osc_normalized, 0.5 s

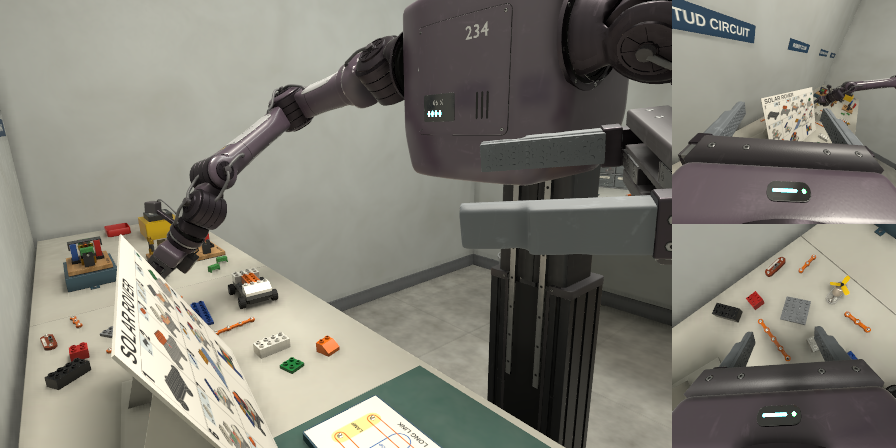R 518 -471 915, 54 -39 -75, -58 -82 0, 86. L 416 275 1189, 55 -83 -7, -81 -56 16, 110. Base. Camera 625 431 1233, -52 -82 -25, -84 55 -6

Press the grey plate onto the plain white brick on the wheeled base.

[0.343, -0.447, -0.272, -0.009, -0.004, -0.447, -0.57, 0.002, -0.001, -0.001, 0.000, 0.000, 0.000, -1.00, 0.000, 0.000, 0.000]
